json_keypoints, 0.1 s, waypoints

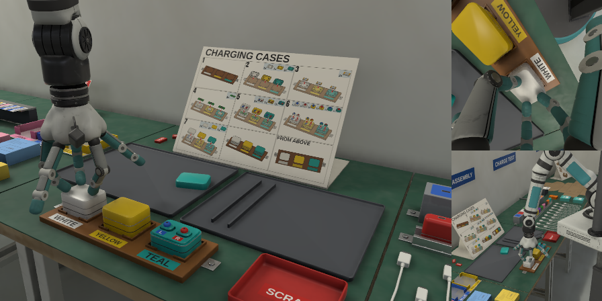R 322 266 65, 0 0 -100, -37 93 -1, 38, tips 0 -28 146, 113 -36 129, 16 21 145, -16 22 146, -113 -37 129. Base. Camera 136 -395 370, 57 74 -35, 79 -61 2
{"arm": {"points": [321.6, 266.9, 185.2, 332.8, 239.4, 65.3, 311.5, 293.4, 65.0], "thumb": [0.0, -27.6, 145.9], "index": [112.6, -36.5, 129.0], "middle": [16.1, 21.3, 145.5], "ring": [-15.9, 21.6, 145.5], "little": [-113.2, -36.9, 128.8]}, "base": [0.0, 0.0, 0.000]}

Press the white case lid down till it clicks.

{"arm": {"points": [321.5, 266.9, 179.7, 332.4, 239.5, 59.9, 311.5, 293.2, 59.5], "thumb": [0.0, -26.4, 146.2], "index": [112.9, -36.7, 128.5], "middle": [16.0, 21.7, 146.6], "ring": [-16.2, 22.1, 146.8], "little": [-113.1, -36.5, 128.9]}, "base": [-0.4, -0.3, 0.000]}
